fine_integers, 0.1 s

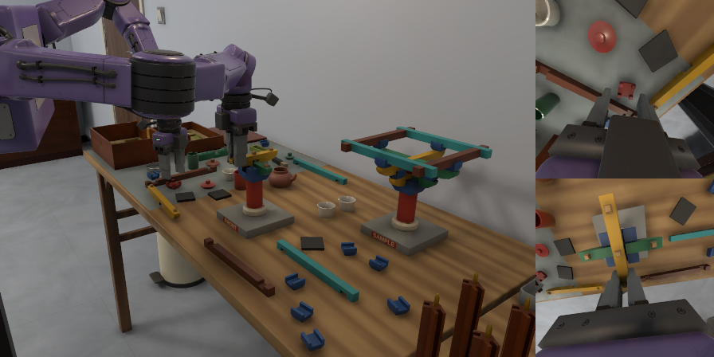R 520 -74 969, 0 0 -100, 29 -96 0, 15. L 405 219 850, 0 0 -100, -76 -65 0, 49. Base. Camera 271 -1027 1304, 30 88 -36, 95 -32 0
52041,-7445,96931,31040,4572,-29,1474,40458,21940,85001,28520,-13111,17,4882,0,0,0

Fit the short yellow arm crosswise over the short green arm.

52057,-7442,96274,31049,4571,-7,777,40450,21959,85030,28521,-13113,16,4882,-3,0,-2
